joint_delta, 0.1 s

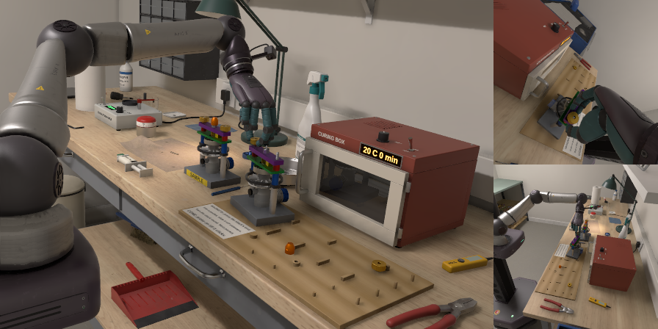R joints -60 67 -84 63 30 94 85, 585 149 165, 0 0 -100, -2 -100 0, 30, tips 15 24 125, 24 69 125, 6 69 125, -10 40 66, -22 39 60. Torso joints 666. Base. Camera -97 -702 456, 58 75 -31, 80 -59 7

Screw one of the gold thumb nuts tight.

R395423516678483225221501t500500500i500500500m500500500r500500499l500500500
